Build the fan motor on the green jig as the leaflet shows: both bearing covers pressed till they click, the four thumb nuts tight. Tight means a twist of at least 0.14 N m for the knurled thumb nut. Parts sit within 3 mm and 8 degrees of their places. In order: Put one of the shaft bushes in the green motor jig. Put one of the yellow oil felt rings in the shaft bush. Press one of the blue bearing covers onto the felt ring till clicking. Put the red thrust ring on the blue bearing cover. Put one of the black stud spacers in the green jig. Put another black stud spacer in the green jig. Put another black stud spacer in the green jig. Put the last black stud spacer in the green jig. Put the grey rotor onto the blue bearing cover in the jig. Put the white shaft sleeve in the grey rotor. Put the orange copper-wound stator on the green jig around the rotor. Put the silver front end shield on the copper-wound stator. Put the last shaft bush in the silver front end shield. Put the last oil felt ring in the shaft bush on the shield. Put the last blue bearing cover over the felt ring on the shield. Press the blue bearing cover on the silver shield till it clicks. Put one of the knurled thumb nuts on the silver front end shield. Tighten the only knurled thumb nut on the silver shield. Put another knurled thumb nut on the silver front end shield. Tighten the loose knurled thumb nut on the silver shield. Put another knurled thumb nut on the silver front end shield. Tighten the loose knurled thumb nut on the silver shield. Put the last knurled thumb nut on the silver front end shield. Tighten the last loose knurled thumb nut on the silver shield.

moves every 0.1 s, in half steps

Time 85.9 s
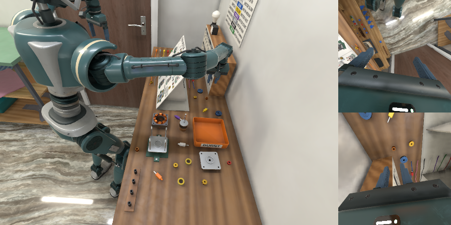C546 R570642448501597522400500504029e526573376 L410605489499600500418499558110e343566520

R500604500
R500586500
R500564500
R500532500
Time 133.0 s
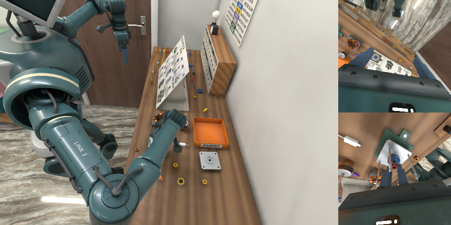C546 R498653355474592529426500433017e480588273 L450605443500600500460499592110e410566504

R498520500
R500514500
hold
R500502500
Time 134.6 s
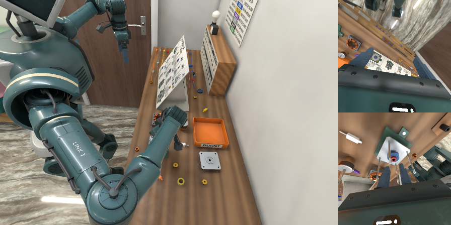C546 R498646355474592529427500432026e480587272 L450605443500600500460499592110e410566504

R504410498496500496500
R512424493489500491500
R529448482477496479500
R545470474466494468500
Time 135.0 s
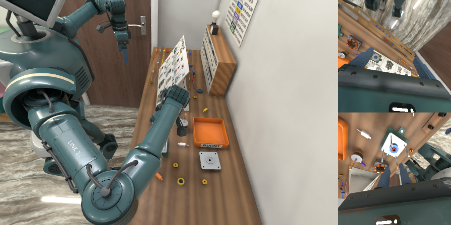C546 R500631354479595523427500432026e481583273 L450605443500600500460499592110e410566504

R545494474466494468500
R537512478473496475500
R521530485483496485500
R510538493
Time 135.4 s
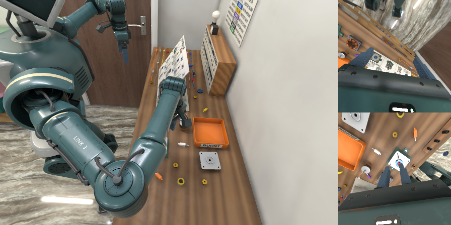C546 R509631348499600500430500429026e485582277 L450605443500600500460499592110e410566504

R504528498
hold
hold
hold
B499500497
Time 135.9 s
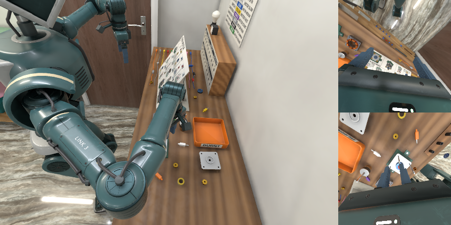C546 R509635348500600500430500428026e485583277 L450605443500600500460499592110e410566504

B497499485
B494497469
B491496454
B489495442
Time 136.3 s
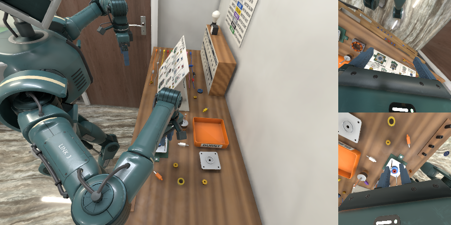C546 R505635337500600500425500434026e475583268 L454605437500600500468499595110e419566501

B487495433
B486494429
B487494430
B488495435
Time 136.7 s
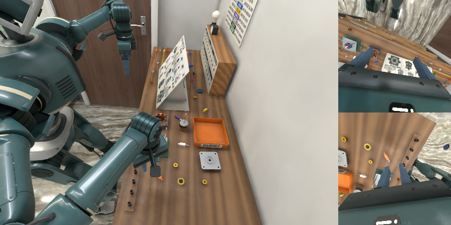C546 R490635310500600500413500451026e446583249 L460605418500600501488499599110e439566488

B489496443
B491496454
B494497469
B497499486
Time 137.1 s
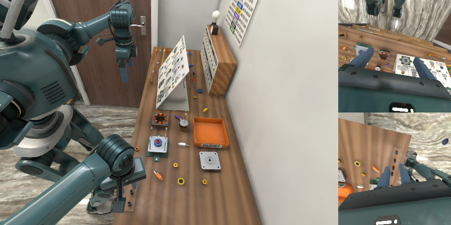C546 R476635294500600500407500464026e425583240 L462605405500600501502499600110e451566478

hold
hold
hold
hold
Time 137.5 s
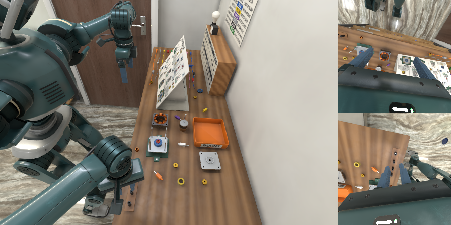C546 R476635295500600500407500464026e424583240 L463605406500600501502499600110e452566478

hold
hold
R500522498
R498548496
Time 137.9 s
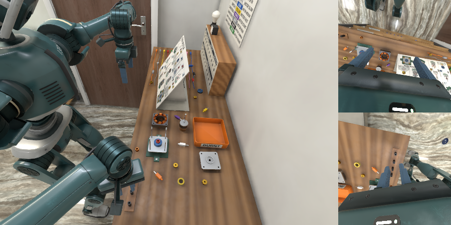C546 R476636294500600500407500464026e424583240 L463605405500600501502499600110e452566478

R498574496
R498584496500502500500
R498574496
R498552498
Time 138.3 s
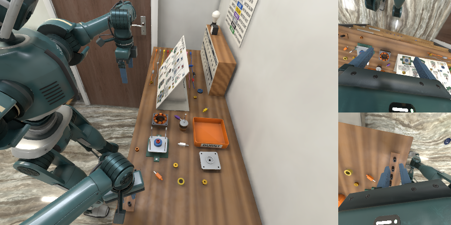C546 R476651293500600500406500465026e424588240 L463605405500600501502499600110e452566478

R500528498
R500510500
hold
hold
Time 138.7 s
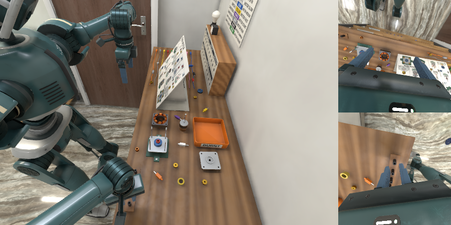C546 R476656293500600500406500465026e424589240 L463605405500600501502499600110e452566478

R500514498
R500528498
R500536498
R500534498
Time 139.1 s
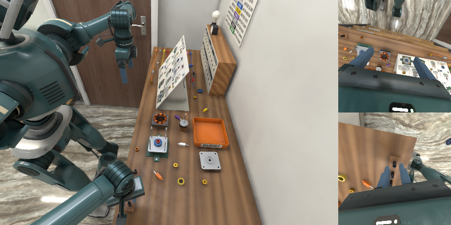C546 R476660293500600500406500465026e424591241 L463605405500600501502499600110e452566478

R500530500
R500526500
R500514500
hold
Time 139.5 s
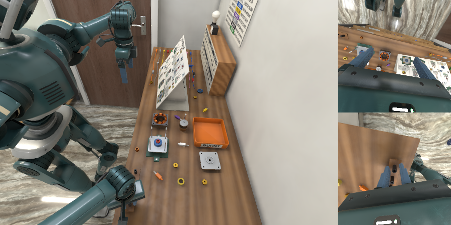C546 R476666293500600500406500465026e425593241 L463605405500600501502499600110e452566478

hold
R500500500500500500474
hold
hold
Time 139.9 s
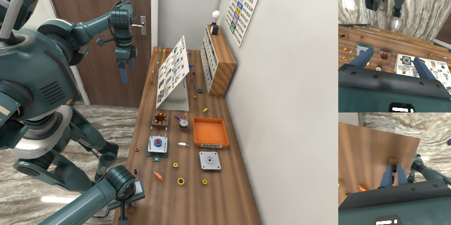C546 R476666293500600500406500465015e425593241 L463605405500600501502499600110e452566478

hold
hold
hold
hold
hold
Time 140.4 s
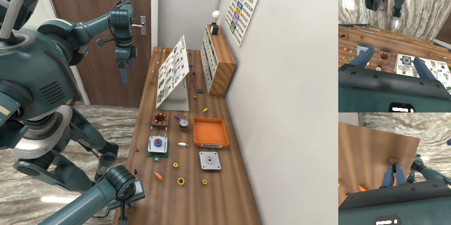C546 R476666293500600500406500465010e425593241 L463605405500600501502499600110e452566478

R500474500
R502446504e498478496
R507422516e508470500
R514414531
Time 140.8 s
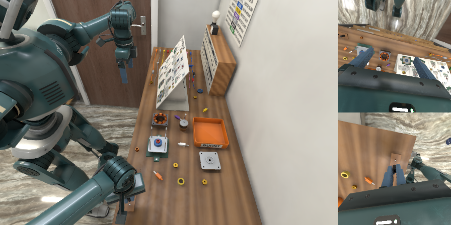C546 R477654295500600500406500465010e425589241 L462606405500600501502499600110e452566478

R525422553500498500500
R534436572500496500500
R538448584500494500500
R539454588500494500500
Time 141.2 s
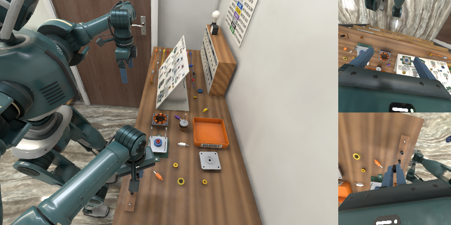C546 R484640310500600500408500462010e438586248 L463605405500600501502499600110e452566478

R539456588500496500500
R539458588500496500500
R541456588500494500500
R541458588500494500500
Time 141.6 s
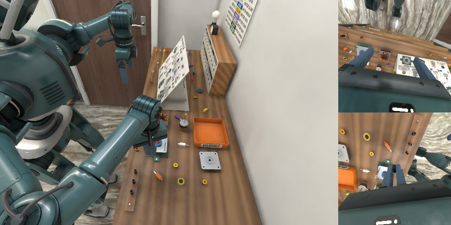C546 R491632327500600500409499459010e453583263 L463605405500600501502499600110e452566478

R541462590500494498500
R541470592502494498500e548476584
R543478594
R543490592500496500500
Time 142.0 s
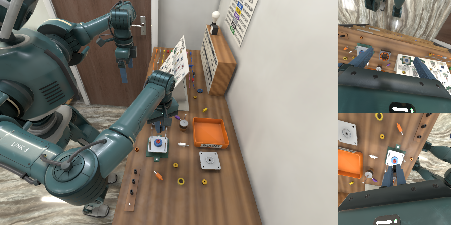C546 R501625349500600500410500455010e464578281 L463605405500600501502499600110e452566478

R536510580500496498500
R529528565500496498500
R520540541
R511544523
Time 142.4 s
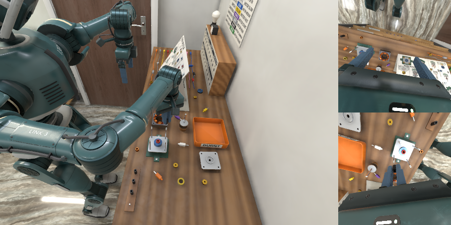C546 R506631361500600499412499453010e469580296 L463605405500600501502499600110e452566478

R504530508
hold
R500502500
hold
R500502500
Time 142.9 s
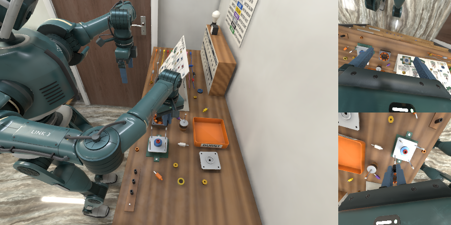C546 R507634362500600500412500453010e469582297 L463605405500600501503499600110e452566478

R500512498
R498524498
R498526500
R500522500
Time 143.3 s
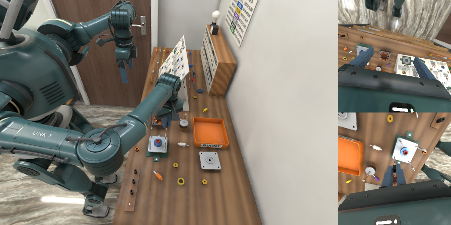C546 R506638362500600500411500453010e469584297 L463605405500600501502499600110e452566478

R500520500
R500524500
R500534500
R500546500
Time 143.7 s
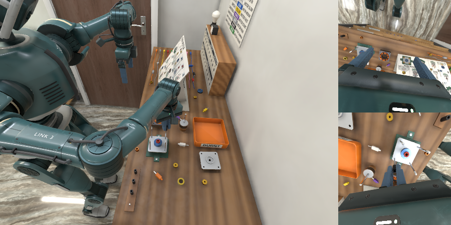C546 R506643362500600500411500454010e469586297 L463605405500600501502499600110e452566478

R500554500
R500554500
R500550500
R500544498
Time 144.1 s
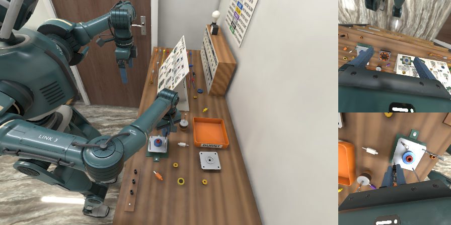C546 R506655362500600500411500453010e469592298 L463605405500600501502499600110e452566478

R500532498
R500518500
R498508500
hold
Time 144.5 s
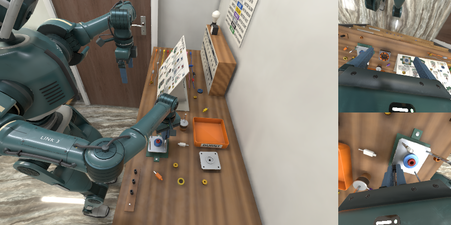C546 R506659362500600500411500454010e468594298 L463605405500600501502499600110e452566478

hold
R500504500500498500514
R500504500500498500510
hold
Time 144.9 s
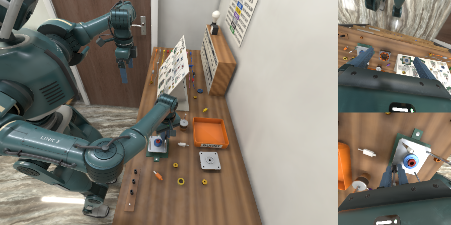C546 R506660362500600500412500453020e468595298 L463605405500600501502499600110e452566478

hold
hold
hold
R500472500
R500442500
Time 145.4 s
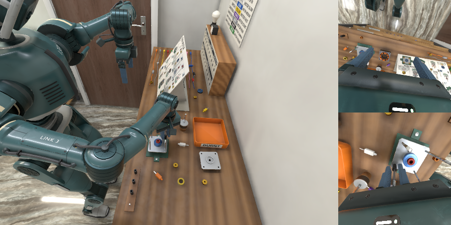C546 R506656362500600500412500453020e469594298 L463605405500600501502499600110e452566478

R500414500
R500398500
R498392498
R496396492500502502506
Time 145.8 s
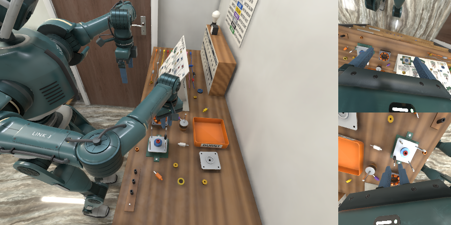C546 R506634362500600500412500453022e469584297 L463605405500600501502499600110e452566478

R487414475
R478436455
R466464432
R455484414
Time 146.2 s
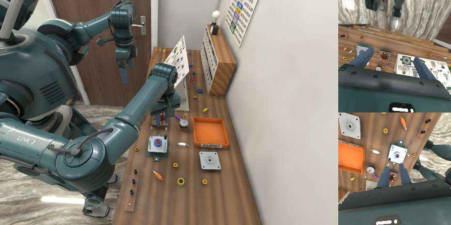C546 R502623353500600500412500453026e466577287 L463605405500600501502499600110e452566478

R451504404
R449518405
R451530406
R453538408
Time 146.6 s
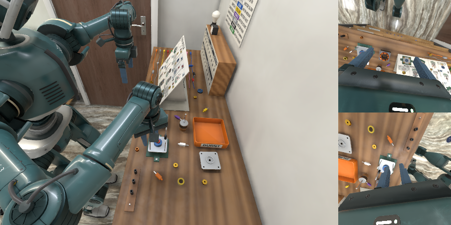C546 R490626330501600500411501453026e456579266 L463605405500600500502500600110e452566478

R453544410
R453546410
R453550414
R458558418
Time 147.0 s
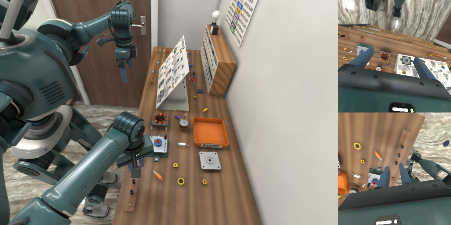C546 R480637311500600500411500453026e441584250 L463605405500600501502499600110e452566478

R467574436e436518455
R478586455e457520474
R489578479
R496560492
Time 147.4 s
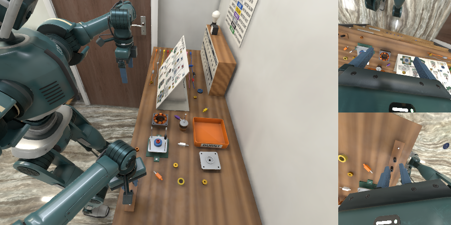C546 R476653303500600500411500453026e431589244 L463605405500600501503499600110e452566478

R498534498
R500512500
hold
hold
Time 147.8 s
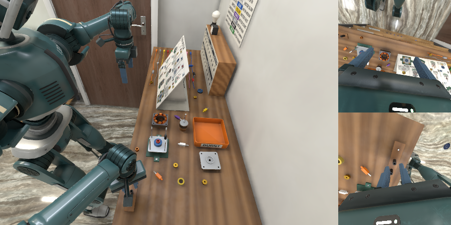C546 R476656303500600500411500454026e431590244 L463605405500600501502499600110e452566478

R500514500
R502528498
R500536498
R500534498
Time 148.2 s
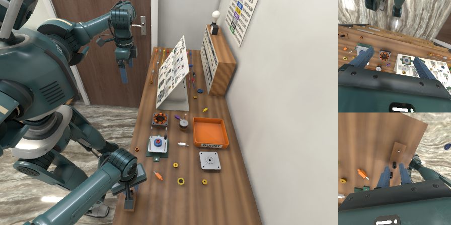C546 R476662303500600500411500454026e431592244 L463605405500600501502499600110e452566478

R500530500
R500526500
R500516500
hold
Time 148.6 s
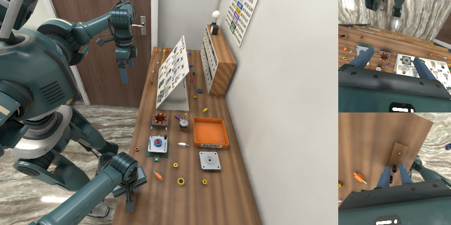C546 R476666303500600500411500454026e432594245 L463605405500600501502499600110e452566478

hold
R500500500500500500474
hold
hold
hold
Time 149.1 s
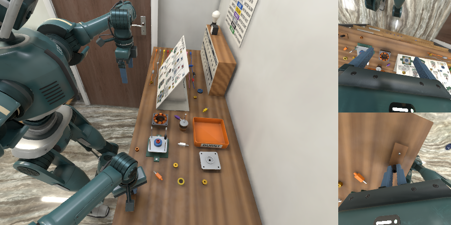C546 R476666303500600500411500454011e432594245 L463605405500600501502499600110e452566478

hold
hold
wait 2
R500472500
R502442504
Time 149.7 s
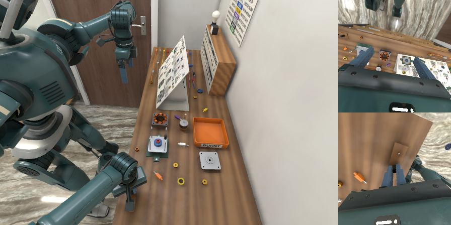C546 R476664303500600500411500454010e431594245 L463605405500600501502499600110e452566478

R505418518
R510408534e529466515
R519414557
R524428575
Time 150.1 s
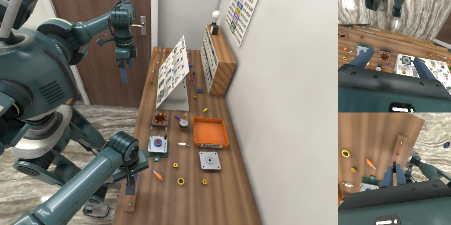C546 R478648308500600500411500454010e437587247 L463605405500600501502499600110e452565478

R527438587
R529442591
R529444591
R529446591
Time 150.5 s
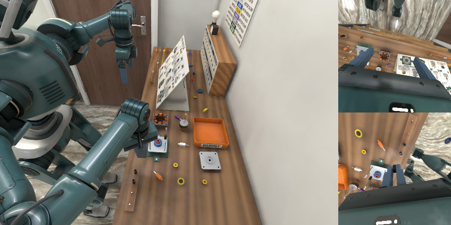C546 R484633329500600499412500453010e452584261 L463605405500600501502499600110e452566478

R526450585e552470571
R522462575
R517488553
R512516533
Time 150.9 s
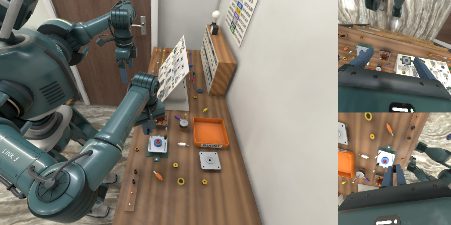C546 R489626344500600499412499453010e462579275 L463605406500600501502499600110e452566478

R505540518
R502548508
R500532504
hold
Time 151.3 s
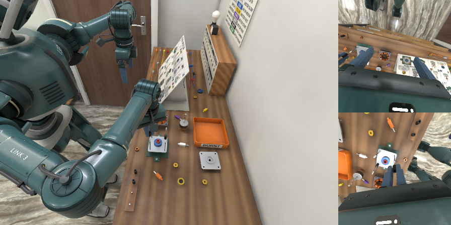C546 R490634347500600500412500453010e463583277 L463605405500600501503499600110e452566478

R500500500
hold
hold
hold
R502514498
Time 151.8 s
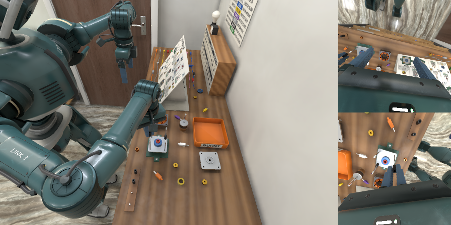C546 R490634347500600500412500453010e463583277 L463605405500600501502499600110e452566478

R502526498
R502528498
R500520500
R500520500
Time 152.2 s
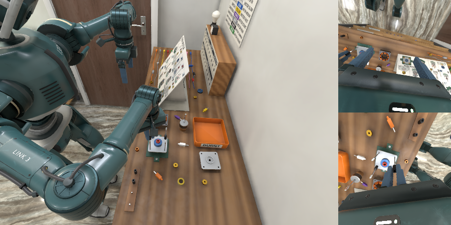C546 R490639347500600500411500453010e462585277 L463605405500600501502499600110e452566478

R500524500
R500536500
R500548500
R500554500
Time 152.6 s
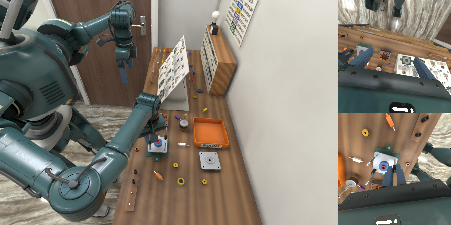C546 R490648347500600500411500454010e462589277 L463605405500600501502499600110e452566478

R498554498
R498550498
R500544498
R500532498
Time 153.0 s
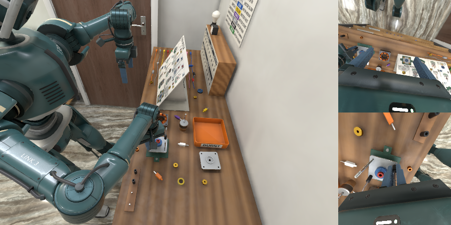C546 R490658347500600500411500454010e462595277 L463605405500600501502499600110e452566478

R500520498
hold
hold
hold
R500502498500500500515
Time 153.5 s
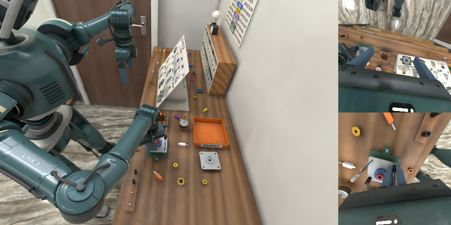C546 R490659347500600500411500454010e462596278 L463605405500600501502499600110e452566478

R500502498500500500509
hold
hold
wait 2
R500474500
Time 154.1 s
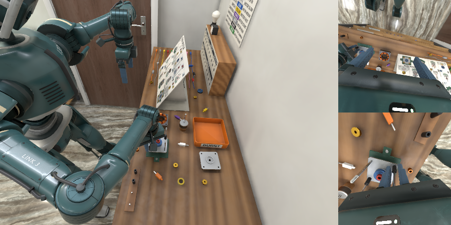C546 R490660346500600500411500454019e461596277 L463605405500600501502499600110e452566478

R500446502
R500418502
R500404500e504450496
R500408496e502446494
